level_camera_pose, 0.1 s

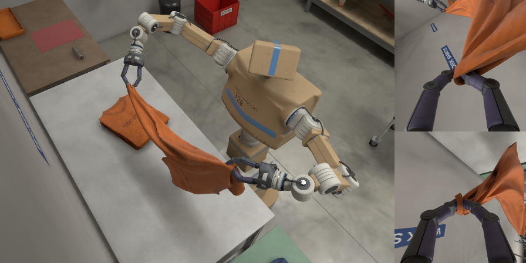R -279 1058 1003, -15 55 -82, 99 7 -14, 0, tips 0 -7 147, 0 9 148. L 135 911 509, -88 22 43, -2 87 -48, 0, tips 0 4 145, 0 -7 148. Base. Camera 1558, 2 82 58, 100 -3 0
R430765501485555418599507486000t500500500i500500500 L534728377412522543498587452000t500500500i500500500 B500500500

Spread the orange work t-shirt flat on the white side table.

R433775499485560421599504484000t500535475i500452461 L533718380412521544503592462000t500469478i500547461
